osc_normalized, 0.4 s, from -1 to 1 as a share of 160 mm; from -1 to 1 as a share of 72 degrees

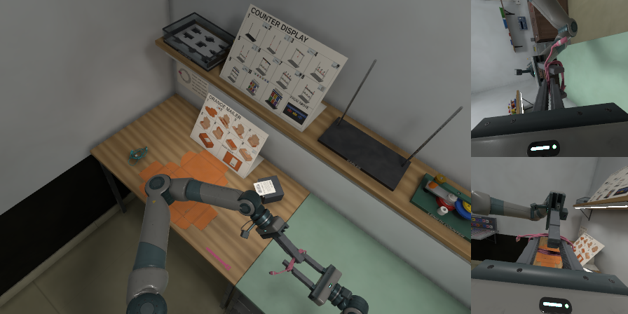R 521 19 1242, 0 100 0, 100 0 -1, 49. L 528 -3 1256, 0 -93 -37, 1 37 -93, 6. Base. Camera 68 47 2308, 49 30 -82, 64 -76 11

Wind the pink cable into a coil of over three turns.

[0.023, 0.001, -0.019, -0.001, 0.003, 0.000, 0.50, 0.000, 0.000, 0.000, 0.000, 0.000, 0.000, 1.00, 0.000, 0.000, 0.000]
